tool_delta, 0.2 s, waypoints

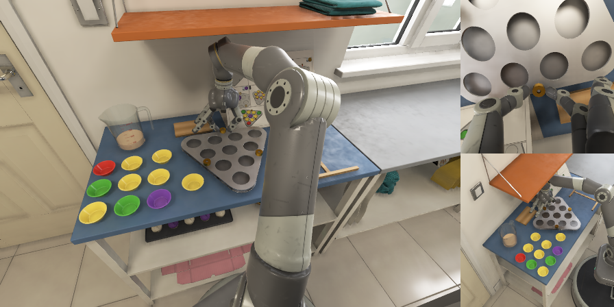R -27 490 699, -2 100 1, -100 -2 3, 30, tips 0 -26 175, 30 112 167, 0 27 178, -30 113 167. Base. Head -31 42. Camera 1300, 0 67 74, 100 0 0

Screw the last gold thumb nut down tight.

R500500500500502407502t500498501i500503497m500500500r500507495 B501500501 E505499
